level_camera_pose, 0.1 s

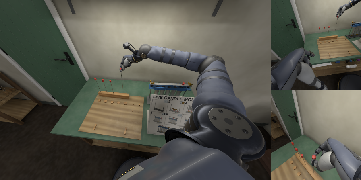R -98 362 539, -55 82 -18, -32 0 95, 2, tips 15 34 124, 16 58 125, 7 44 64, -10 41 57, -21 41 52. L -480 361 13, 49 87 4, 9 0 -100, 72, tips 15 12 123, 16 -105 124, 6 -43 74, -10 -40 66, -22 -39 60. Base. Head -35 47. Camera 692, 0 73 68, 100 0 0
R475591385445582482468500595002t500500500i500500500m500500500r500500500l500500500 L380590253549587504509500400072t500500500i500500500m500500500r500500500l500500500 B500500500 E500500

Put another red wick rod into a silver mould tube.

R487584381446582483471500596000t502511496i502489496m500500499r499501499
